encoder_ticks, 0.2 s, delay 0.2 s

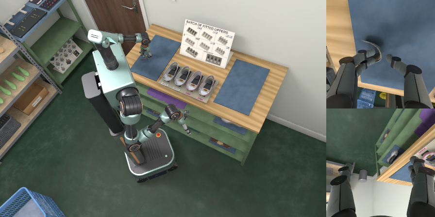R joints -21 9 140 7 -97 -67, 362 -253 201, 37 0 -93, 26 96 10, 126, tips 0 -75 146, 12 74 147, -12 74 147. L joints -23 56 91 49 -74 134, 290 553 56, -10 12 -99, 64 -75 -16, 24, tips 0 21 146, 12 -20 146, -12 -20 147. Torso joints 910. Base. Camera 157 -976 1726, 5 50 -86, 94 -33 -14
1812,2153,3642,2124,941,1288,126,0,-75,146,12,74,147,-12,74,147,1786,2688,3086,2601,1207,3574,24,0,21,146,12,-20,146,-12,-20,147,910,0,0,2048

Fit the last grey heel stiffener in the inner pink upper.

1812,2153,3641,2124,941,1288,126,0,-75,146,12,74,147,-12,74,147,1793,2673,3075,2588,1209,3565,24,0,21,146,12,-20,146,-12,-20,147,910,0,0,2048
